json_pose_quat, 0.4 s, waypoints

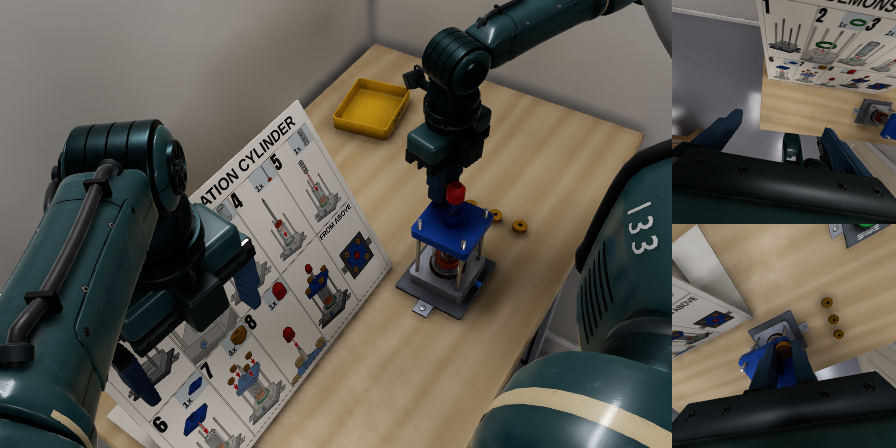R 398 -156 149, 0 0 -100, -15 -99 0, 22. L 384 262 316, 0 0 -100, 0 -100 0, 110. Base. Camera 88 381 794, 46 -47 -76, -76 -64 -6
{"right": {"position": [0.398, -0.156, 0.149], "rotation": [0.002, -0.997, 0.074, -0.001], "gripper": 0.022}, "left": {"position": [0.384, 0.262, 0.316], "rotation": [0.000, 1.000, 0.000, 0.000], "gripper": 0.110}, "base": [0.000, 0.000, 0.000]}

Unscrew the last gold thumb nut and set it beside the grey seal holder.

{"right": {"rotation": [-0.002, -0.922, -0.386, -0.001], "gripper": 0.000}}
